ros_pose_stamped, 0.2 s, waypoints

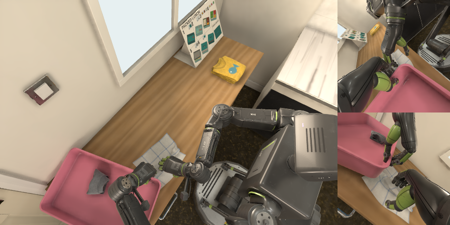R 394 240 62, 12 4 -99, 97 20 13, 52, tips 15 13 125, 21 81 125, 3 80 126, -13 81 122, -27 82 109. L 442 317 100, 0 -1 -100, 8 100 -1, 0, tips 16 -41 123, 19 -55 125, 5 -50 125, -12 -45 120, -27 -51 109. Base. Camera 275 387 980, 30 -39 -87, -80 -60 -1
right_pose: {position: {x: 0.3943, y: 0.2399, z: 0.0622}, orientation: {x: 0.632, y: 0.772, z: 0.054, w: 0.036}}
right_gripper: {position: 0.0525}
right_thumb: {thumb_x: 0.0147, thumb_y: 0.0129, thumb_z: 0.1247}
right_index: {index_x: 0.0206, index_y: 0.0805, index_z: 0.1252}
right_middle: {middle_x: 0.0034, middle_y: 0.0801, middle_z: 0.1257}
right_ring: {ring_x: -0.0127, ring_y: 0.0807, ring_z: 0.1218}
right_little: {little_x: -0.0272, little_y: 0.0825, little_z: 0.1094}
left_pose: {position: {x: 0.4416, y: 0.3170, z: 0.0998}, orientation: {x: -0.039, y: -0.999, z: 0.007, w: 0.001}}
left_gripper: {position: 0.0000}
left_thumb: {thumb_x: 0.0160, thumb_y: -0.0410, thumb_z: 0.1233}
left_index: {index_x: 0.0193, index_y: -0.0547, index_z: 0.1246}
left_middle: {middle_x: 0.0049, middle_y: -0.0499, middle_z: 0.1249}
left_ring: {ring_x: -0.0118, ring_y: -0.0450, ring_z: 0.1201}
left_little: {little_x: -0.0268, little_y: -0.0511, little_z: 0.1089}
base: {forward: 0.0000, left: 0.0000, turn_left: 0.000}

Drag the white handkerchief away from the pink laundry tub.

right_pose: {position: {x: 0.3991, y: 0.2335, z: 0.0602}, orientation: {x: 0.650, y: 0.758, z: 0.042, w: 0.035}}
right_gripper: {position: 0.0527}
right_index: {index_x: 0.0206, index_y: 0.0806, index_z: 0.1252}
right_middle: {middle_x: 0.0034, middle_y: 0.0802, middle_z: 0.1256}
right_little: {little_x: -0.0276, little_y: 0.0818, little_z: 0.1095}
left_pose: {position: {x: 0.4413, y: 0.3175, z: 0.1003}, orientation: {x: -0.033, y: -0.999, z: 0.008, w: 0.002}}
left_thumb: {thumb_x: 0.0143, thumb_y: -0.0712, thumb_z: 0.1067}
left_index: {index_x: 0.0191, index_y: -0.0347, index_z: 0.1150}
left_middle: {middle_x: 0.0048, middle_y: -0.0437, middle_z: 0.1216}
left_ring: {ring_x: -0.0113, ring_y: -0.0454, ring_z: 0.1193}
left_little: {little_x: -0.0251, little_y: -0.0508, little_z: 0.1083}
base: {forward: 0.0001, left: -0.0007, turn_left: 0.000}
